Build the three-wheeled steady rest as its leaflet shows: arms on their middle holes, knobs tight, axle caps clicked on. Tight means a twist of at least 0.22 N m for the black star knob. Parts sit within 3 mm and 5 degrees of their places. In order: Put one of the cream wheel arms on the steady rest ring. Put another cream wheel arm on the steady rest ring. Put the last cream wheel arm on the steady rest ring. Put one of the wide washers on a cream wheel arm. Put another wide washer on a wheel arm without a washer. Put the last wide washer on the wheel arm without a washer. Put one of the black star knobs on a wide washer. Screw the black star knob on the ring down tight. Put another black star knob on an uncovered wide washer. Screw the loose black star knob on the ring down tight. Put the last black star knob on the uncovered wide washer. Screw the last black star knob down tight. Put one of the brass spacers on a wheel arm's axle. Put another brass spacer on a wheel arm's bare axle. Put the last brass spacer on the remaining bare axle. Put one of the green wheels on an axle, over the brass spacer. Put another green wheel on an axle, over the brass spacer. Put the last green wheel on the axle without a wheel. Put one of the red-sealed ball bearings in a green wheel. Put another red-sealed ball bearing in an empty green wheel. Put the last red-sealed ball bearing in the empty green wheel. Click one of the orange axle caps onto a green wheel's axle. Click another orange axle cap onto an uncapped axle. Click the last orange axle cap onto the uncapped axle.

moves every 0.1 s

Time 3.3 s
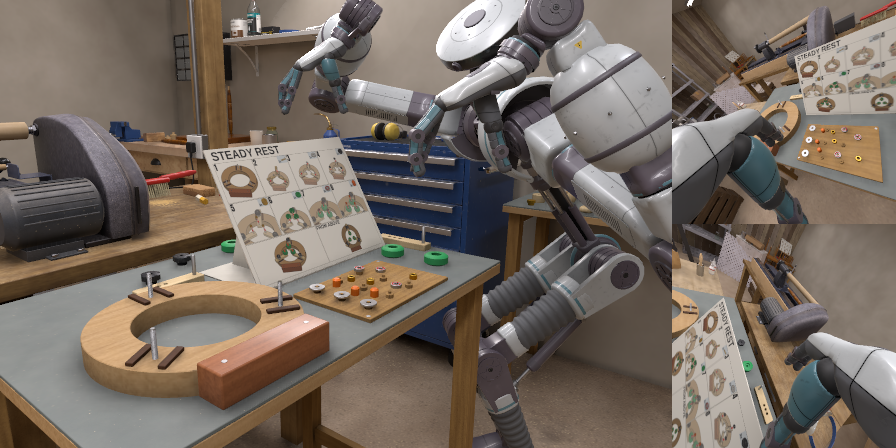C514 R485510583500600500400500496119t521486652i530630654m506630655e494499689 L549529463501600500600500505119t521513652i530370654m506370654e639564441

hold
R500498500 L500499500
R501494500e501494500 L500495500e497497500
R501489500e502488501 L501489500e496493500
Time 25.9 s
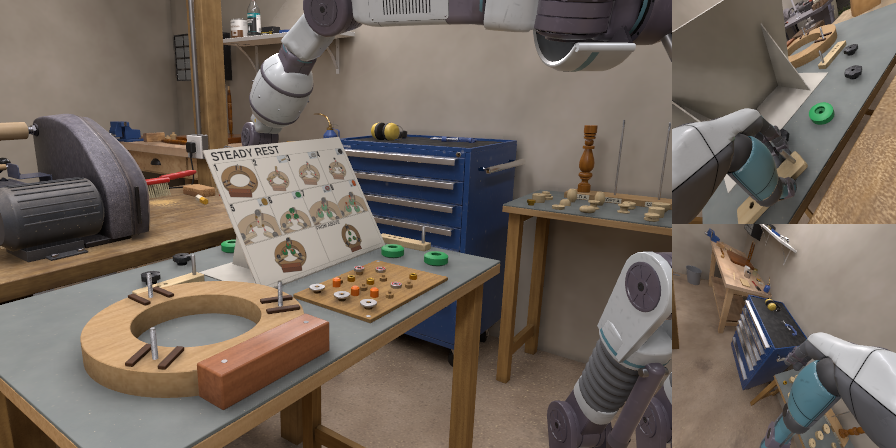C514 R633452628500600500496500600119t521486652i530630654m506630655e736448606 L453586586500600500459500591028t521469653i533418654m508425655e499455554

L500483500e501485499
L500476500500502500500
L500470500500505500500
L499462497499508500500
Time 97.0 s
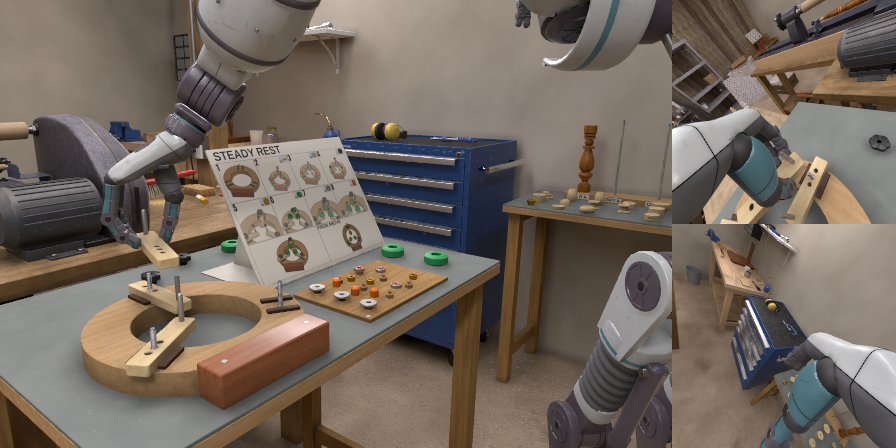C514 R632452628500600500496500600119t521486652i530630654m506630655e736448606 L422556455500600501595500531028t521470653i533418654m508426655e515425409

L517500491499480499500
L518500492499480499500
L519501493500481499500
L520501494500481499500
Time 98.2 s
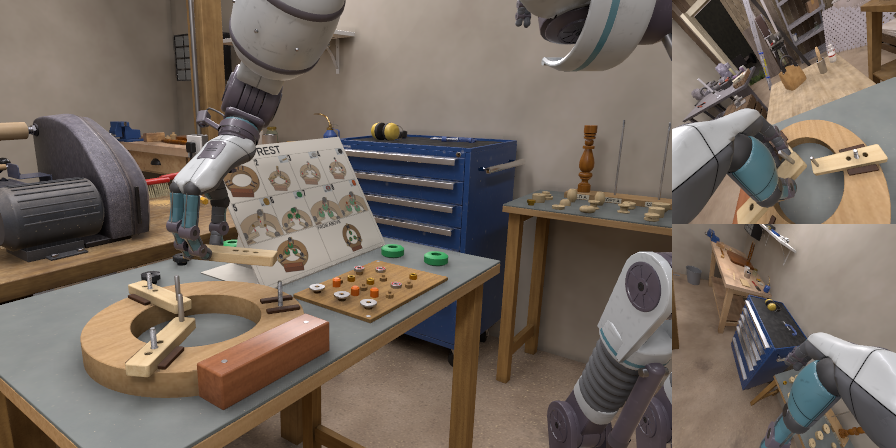C514 R633452628500600500496500600119t521486652i530630654m506630655e736448606 L447558446499600500541500591028t521470653i533418654m508426655e515427408

L522508496500481499500
L520509497500482499500
L518510497500484499500e495511500
L514510498500486499500e495511500
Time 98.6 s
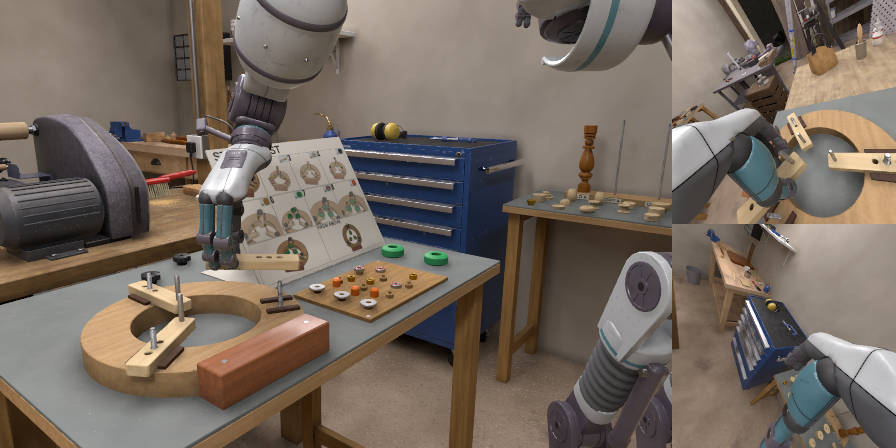C514 R633452628500600500496500600119t521486652i530630654m506630655e736448606 L457562444499600500512500599028t521470653i533418654m508426655e514430407

L510510499500489499500e495510502
L506510499500494499500
L503509500500497499500
L501506500
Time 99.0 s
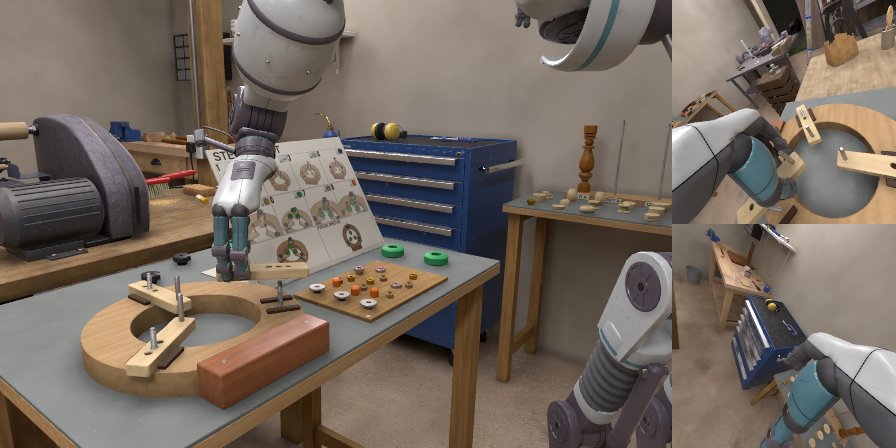C514 R632452628500600500496500600119t521486652i530630654m506630655e736448606 L460566444500600500501500600028t521470653i533418654m508426655e513434408

L501504500
hold
hold
L500500500
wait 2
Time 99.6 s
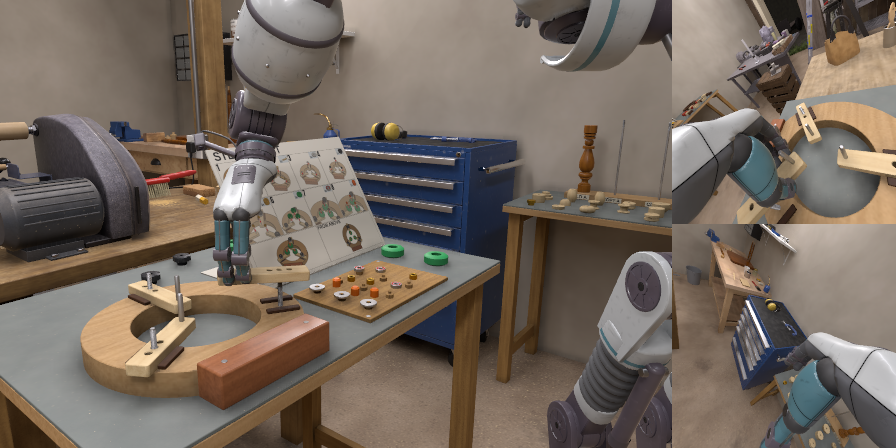C514 R633452628500600500496500600119t521486652i530630654m506630655e736448606 L460567444500600500501500600028t521470653i533418654m508426655e512434408

L500501501499496497500
L500503501498494495500
L499504502498495496500
L499504501
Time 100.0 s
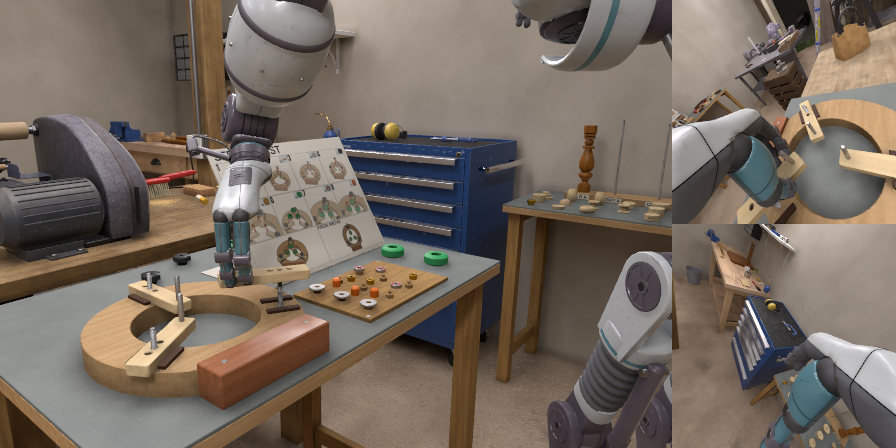C514 R633452628500600500496500600119t521486652i530630654m506630655e736448606 L460568444504600498495502600028t521470653i533418654m508426655e510436411

L500503500
L500503499
L500503499
L500504500
